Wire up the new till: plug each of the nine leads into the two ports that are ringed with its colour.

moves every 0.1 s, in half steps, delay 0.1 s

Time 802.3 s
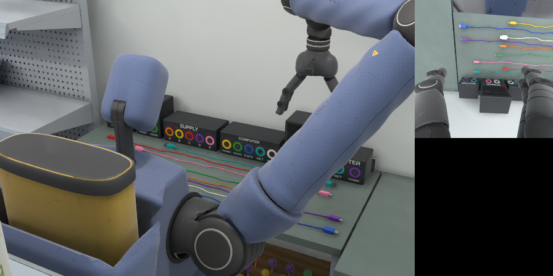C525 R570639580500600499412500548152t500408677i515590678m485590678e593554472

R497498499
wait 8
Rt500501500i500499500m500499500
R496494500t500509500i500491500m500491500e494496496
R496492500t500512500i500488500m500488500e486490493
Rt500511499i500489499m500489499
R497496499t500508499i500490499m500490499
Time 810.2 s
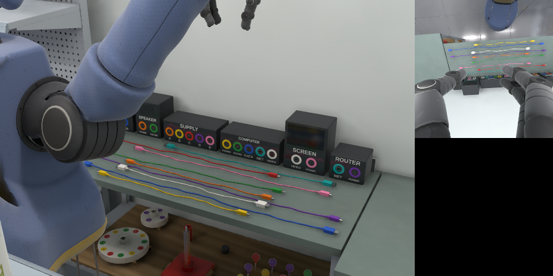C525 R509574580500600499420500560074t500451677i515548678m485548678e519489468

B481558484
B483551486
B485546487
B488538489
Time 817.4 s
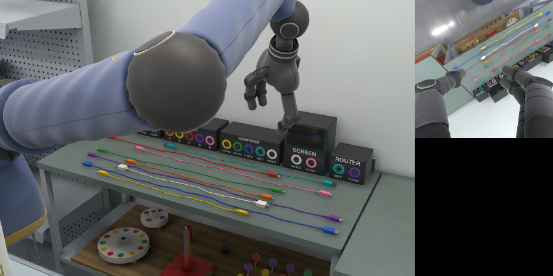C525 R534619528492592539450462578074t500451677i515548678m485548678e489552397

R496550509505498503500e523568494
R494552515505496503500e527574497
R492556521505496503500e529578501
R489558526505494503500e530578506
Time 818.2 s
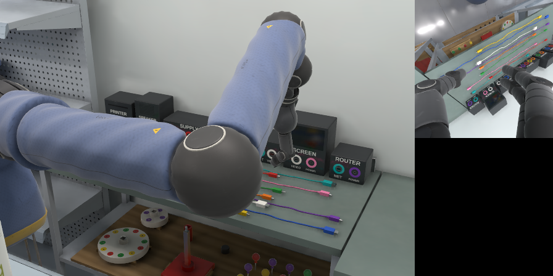C525 R531643536483587546447453571074t500451677i515548678m485548678e501584398

R472556554505488503500e533566533
R468552556504488501500
R466546556504488501500
R464542558503488500500e529552539
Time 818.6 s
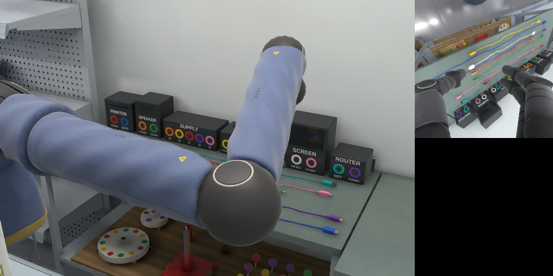C525 R526656547477585547443449565074t500451677i515548678m485548678e509600406

R463538557503488500500e530546545
R459536562503488500500e528542547
R459534559503488500500e527540548
R465524551503488500500e522530542
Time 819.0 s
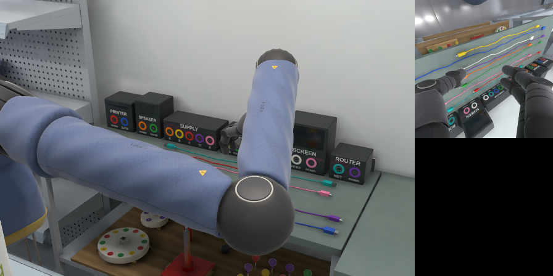C525 R518665560473584547438448558074t500451677i515548678m485548678e516611416

R466520545501488498500e520524541
R470518540502490497500e516524536
R472514537502492497500e514518532
R474510531501492498500e510514524
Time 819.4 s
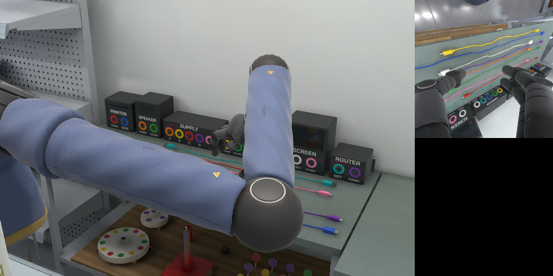C525 R512670570470584545432448552074t500451677i515548678m485548678e520617426

R478506524501494498500e508512520
R484504516e505508513
R490500510500498500500e502500504
hold
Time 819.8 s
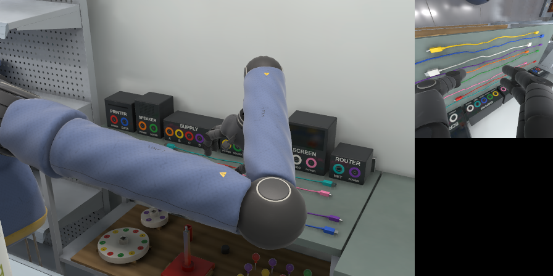C525 R508673575469584544430448549074t500451677i515548678m485548678e523620432

hold
hold
R538502509493498493500
R574504520486498488500
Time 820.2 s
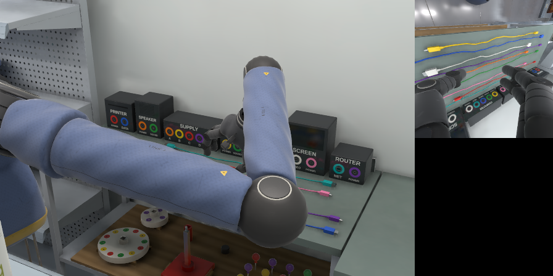C525 R508673576468584544429448548074t500451677i515548678m485548678e523620432

R574504523485498490500e527502570
R555502516487498491500e520478545
R542498510490498490500e515460530
R538498509491498491500e513456526
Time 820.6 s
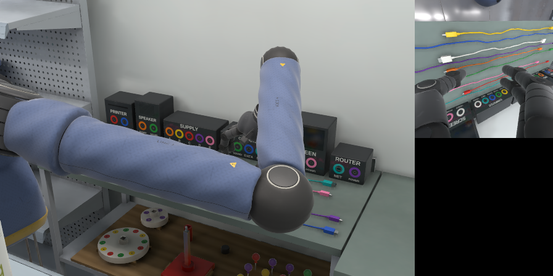C525 R522675579473589536426457551074t500451677i515548678m485548678e528620445

R541498511491500491500e514456532
R547502513490500490500e513454534
R550502513491498489500e515456537
R550500513491498489500e512456535
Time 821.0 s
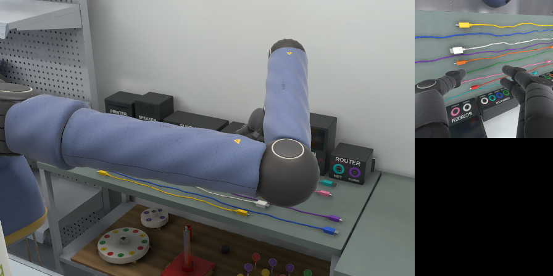C525 R531675581477593530423464553074t500451677i515548678m485548678e531610451

R550500513490498490500e513454541
R560502515488498489500e512448550
R572504519486498485500e512446560
R580504522484496484500e511442576
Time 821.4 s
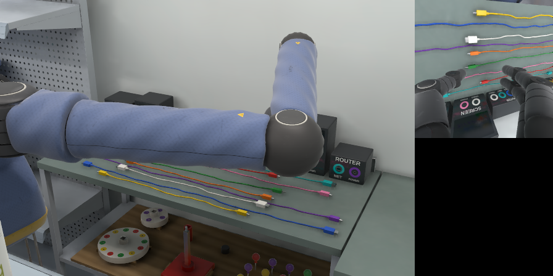C525 R544676584483596522420473553074t500451677i515548678m485548678e533600460

R589504526484496481500e509440589
R598506527482496480500e504430596
R601510527480494479500e499428602
R601516527482494477500e494426610
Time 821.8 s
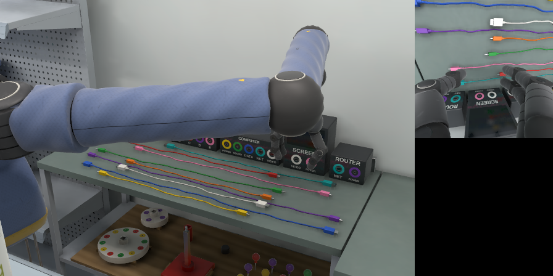C525 R563679589493599510416488553074t500451677i515548678m485548678e535586477

R597528526482494477500e489436614
R589540523483494479500e489468607
R574548520487494481500e493502590
R551546514490496486500
